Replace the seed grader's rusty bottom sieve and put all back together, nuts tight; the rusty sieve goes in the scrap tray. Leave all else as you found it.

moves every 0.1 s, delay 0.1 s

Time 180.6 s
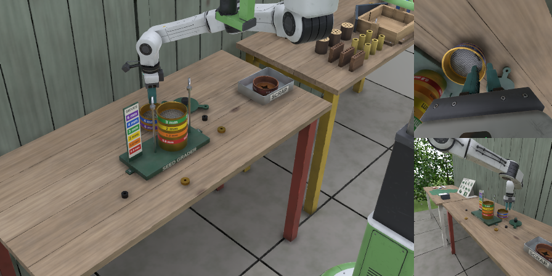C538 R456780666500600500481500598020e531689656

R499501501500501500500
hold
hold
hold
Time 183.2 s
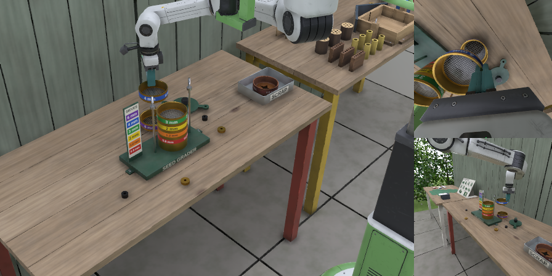C538 R456757662500600500476500597004e535677662

R516471468500493500500
R519484462500493500500
R521494459499494499500
R521503460499494499500
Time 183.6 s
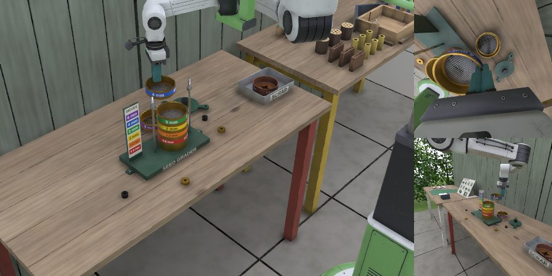C538 R464747647499600501466499594004e542670666

R519509463499494500500
R515512472499494500500
R510513482500496499500
R505512491500498499500
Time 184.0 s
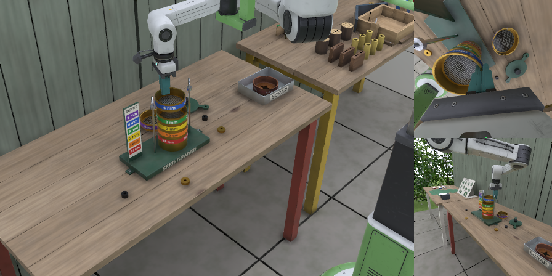C538 R471751634500600500458500591004e544672667

R501510496
R500508500
R500506500
R500503500
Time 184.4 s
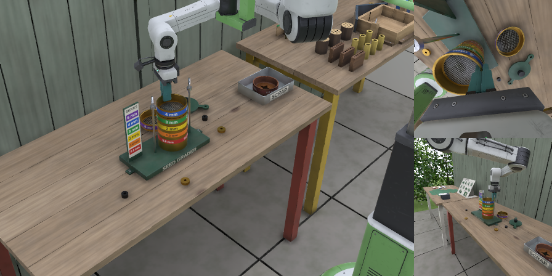C538 R472755632500600500457500590004e544674666

R500502500
hold
hold
R500499500
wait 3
R500500500500500500516
hold
hold
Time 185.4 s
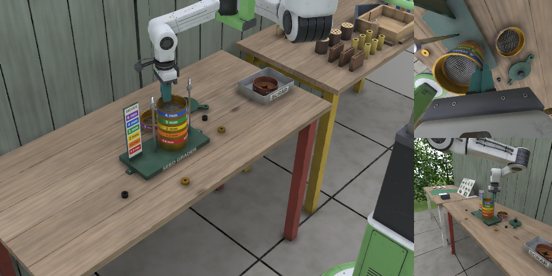C538 R472756632500600500457500590004e543675666

hold
hold
hold
R500496499
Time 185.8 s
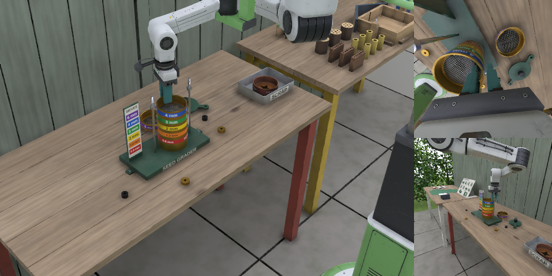C538 R472756632500600500457500590020e544675666

R501488499
R500480501
R498477506500501500500
R496482511500502500500
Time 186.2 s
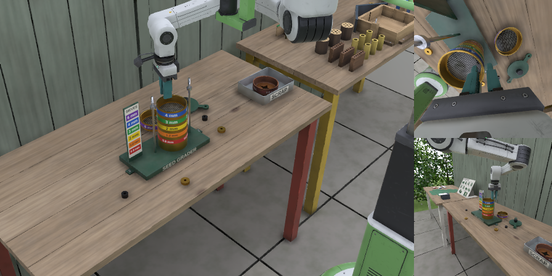C538 R472750632500600500457500590020e544672667

R492492518500504500500
R489505524500505500500
R486519528500505500500
R485530531500505500500
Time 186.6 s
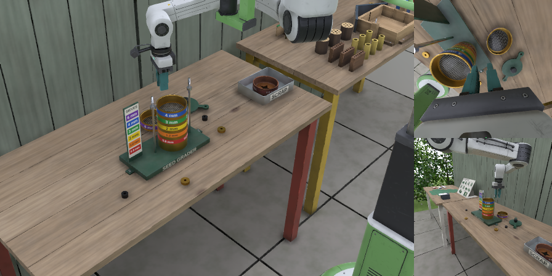C538 R468749641500600500463500593020e544670667

R486538531500505500500
R486543530500506501500
R486545528501506501500
R487544526501505500500
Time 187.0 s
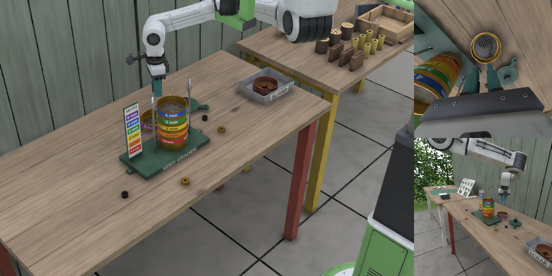C538 R461766654500600499471501596020e540679664

R488543524500505500500
R490538521500505501500
R493528515501504501500
R495518510501503501500
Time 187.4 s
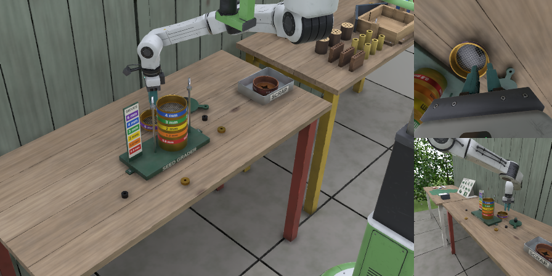C538 R457783664501600499478501598020e532690656

R496510506501503501500
R498505503
R499502501500501500500
hold
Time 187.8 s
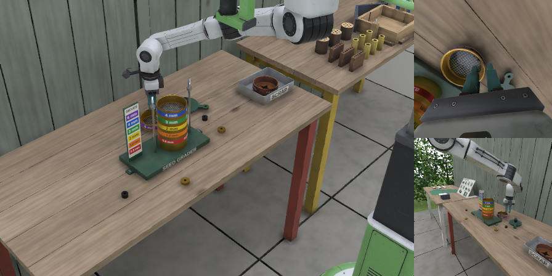C538 R455787667500600500481500598020e529693653

hold
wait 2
R500503500
R500507500
R500511499
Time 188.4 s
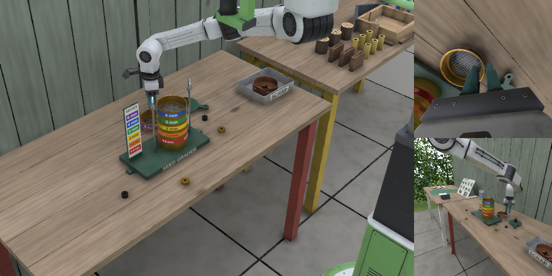C538 R455788667500600500482500598020e528693652

R501513499
R500511499
R500507500501500500480
R500504500
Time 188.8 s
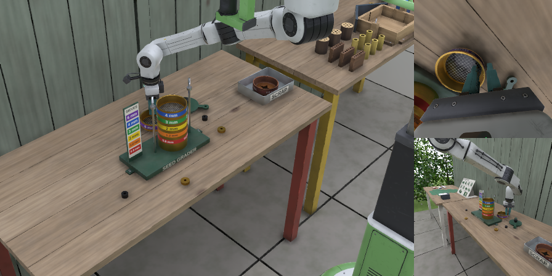C538 R455793666500600500482500598020e526696649

R500502500
hold
hold
hold
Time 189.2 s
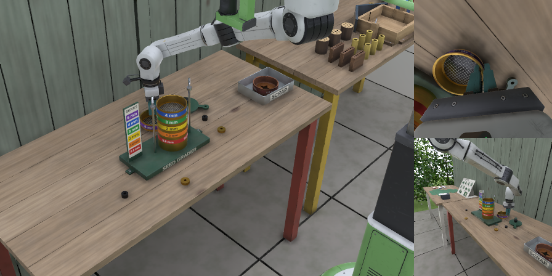C538 R455794667500600500482500598005e526697649

hold
hold
R500494500
R500485500
R500471500
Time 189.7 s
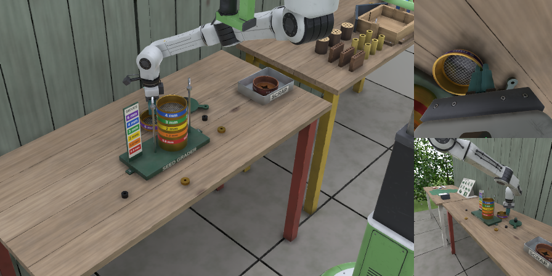C538 R455793666500600501482500598004e526696649

R500458500499498500500
R500449499499497500500
R500445498499497500500
R501444495500496500500
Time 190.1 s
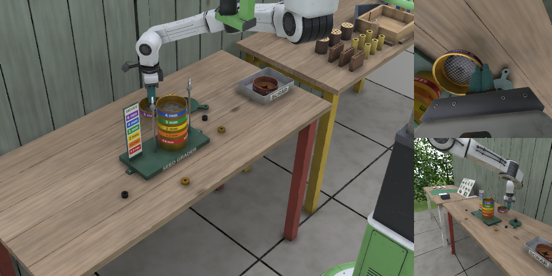C538 R455777666500600500480500598004e531687657

R502445492500496500500
R505446488499496499500e512474512
R508449482499495499500
R512459475500494500500
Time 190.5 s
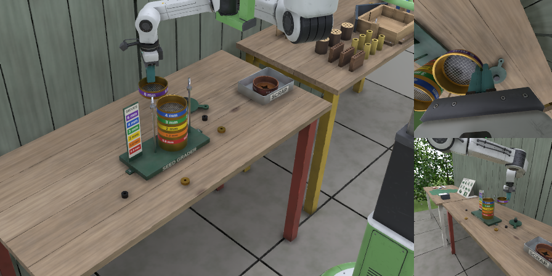C538 R456753663500600500474500597004e536674664

R515469468500494500500
R519482462499495499500
R521493458499495499500
R521504458499494500500
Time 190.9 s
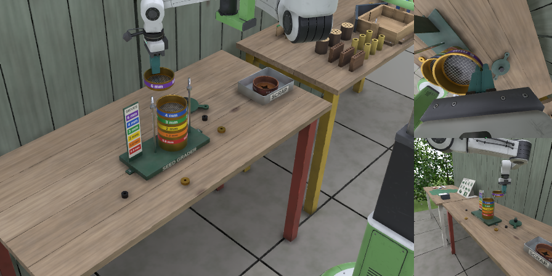C538 R463739650500600501466499594004e542666667

R519510462499495500500
R514513472499496500500
R509513481500497499500
R505512491500498499500
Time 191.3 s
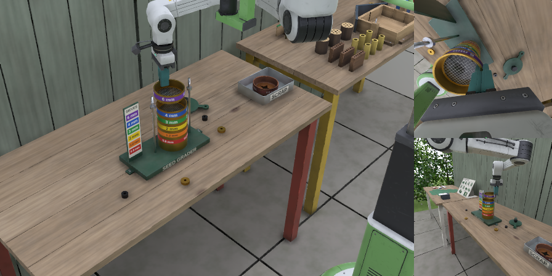C538 R471743634499600500459500591004e545667668

R502510497
R501508500
R500506500
R499504500
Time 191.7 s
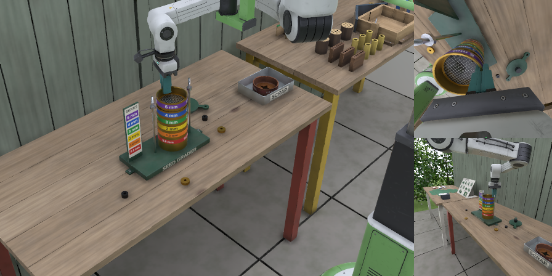C538 R472748632500600500457500590004e544670667

hold
R500500500
hold
hold
R500501500500500500516
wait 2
